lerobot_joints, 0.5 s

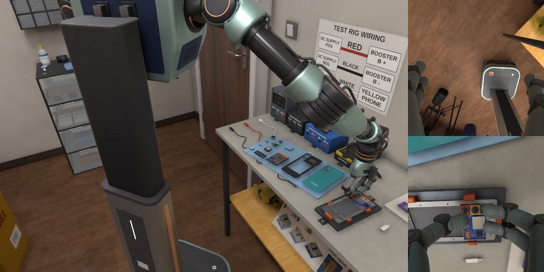R joints -19 52 64 64 -56 13, 256 -625 39, 0 0 -100, 79 -61 0, 16, tips 0 -17 130, 12 16 130, -12 16 130. L joints 27 11 87 11 -114 89, 540 307 251, 0 0 -100, 0 -100 0, 126, tips 0 75 145, 12 -74 147, -12 -74 147. Torso joints 905. Base. Camera -626 -538 775, 74 41 -54, 45 -89 -6
{"right_j1.pos": -19.4, "right_j2.pos": 52.4, "right_j3.pos": 63.7, "right_j4.pos": 63.8, "right_j5.pos": -56.2, "right_j6.pos": 12.7, "right_grip.pos": 13, "right_thumb_x.pos": 0.0, "right_thumb_y.pos": -17.2, "right_thumb_z.pos": 130.0, "right_index_x.pos": 11.5, "right_index_y.pos": 15.8, "right_index_z.pos": 130.3, "right_middle_x.pos": -11.5, "right_middle_y.pos": 15.8, "right_middle_z.pos": 130.4, "left_j1.pos": 26.6, "left_j2.pos": 11.0, "left_j3.pos": 87.2, "left_j4.pos": 10.8, "left_j5.pos": -113.8, "left_j6.pos": 89.4, "left_grip.pos": 100, "left_thumb_x.pos": 0.0, "left_thumb_y.pos": 75.1, "left_thumb_z.pos": 145.4, "left_index_x.pos": 11.5, "left_index_y.pos": -74.1, "left_index_z.pos": 146.5, "left_middle_x.pos": -11.5, "left_middle_y.pos": -74.1, "left_middle_z.pos": 146.5, "t1.pos": 904.6, "forward.pos": 0.0, "left.pos": 0.0, "turn_left.pos": 0.0}

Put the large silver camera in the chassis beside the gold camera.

{"right_j1.pos": -17.2, "right_j2.pos": 49.1, "right_j3.pos": 74.0, "right_j4.pos": 54.3, "right_j5.pos": -62.7, "right_j6.pos": 8.1, "right_grip.pos": 23, "right_thumb_x.pos": 0.0, "right_thumb_y.pos": -24.0, "right_thumb_z.pos": 129.0, "right_index_x.pos": 11.5, "right_index_y.pos": 22.6, "right_index_z.pos": 130.3, "right_middle_x.pos": -11.5, "right_middle_y.pos": 22.6, "right_middle_z.pos": 130.4, "left_j1.pos": 26.6, "left_j2.pos": 11.0, "left_j3.pos": 87.1, "left_j4.pos": 10.8, "left_j5.pos": -113.8, "left_j6.pos": 89.4, "left_grip.pos": 100, "left_thumb_x.pos": 0.0, "left_thumb_y.pos": 75.2, "left_thumb_z.pos": 145.4, "left_index_x.pos": 11.5, "left_index_y.pos": -74.1, "left_index_z.pos": 146.5, "left_middle_x.pos": -11.5, "left_middle_y.pos": -74.1, "left_middle_z.pos": 146.5, "t1.pos": 904.6, "forward.pos": 0.0, "left.pos": 0.0, "turn_left.pos": 0.0}
